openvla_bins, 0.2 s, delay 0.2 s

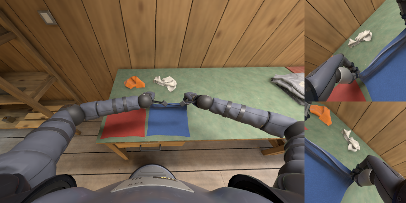R 232 13 717, 0 50 87, -11 -86 50, 0, tips 14 41 124, 22 51 126, 3 48 125, -12 47 122, -27 49 110. L -5 10 720, 1 50 86, -17 85 -50, 0, tips 15 -44 124, 22 -51 126, 6 -50 126, -12 -47 121, -27 -49 109. Base. Head 0 52. Camera 1454, 0 -62 -79

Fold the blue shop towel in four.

128 135 114 141 127 128 0 128 128 128 128 128 128 128 128 128 128 128 128 128 128 128 127 134 113 139 128 128 0 128 128 128 128 128 128 128 128 128 128 128 128 128 128 128 128 128 128 128 128
